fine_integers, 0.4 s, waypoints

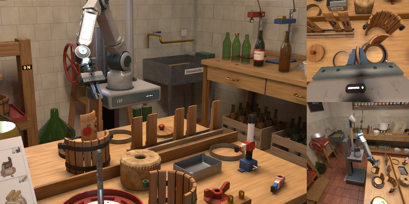R 456 -335 231, 62 3 -78, 7 -100 2, 12. Base. Camera 1958 -1068 681, -79 54 -27, 57 82 0
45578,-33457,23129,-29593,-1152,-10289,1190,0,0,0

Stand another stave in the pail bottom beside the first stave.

47000,-36694,21556,-29823,-168,-10335,0,-13,0,8
